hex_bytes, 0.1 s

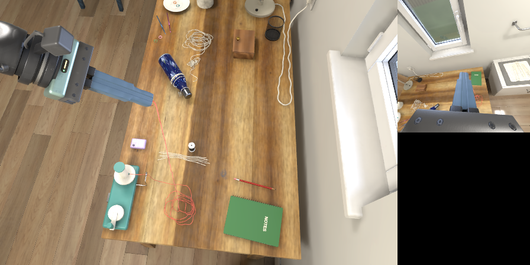R -91 405 262, 77 64 4, -19 28 -94, 0. Camera 1954, -1 90 44, 100 1 0

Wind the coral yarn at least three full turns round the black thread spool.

800800800800800800FFF
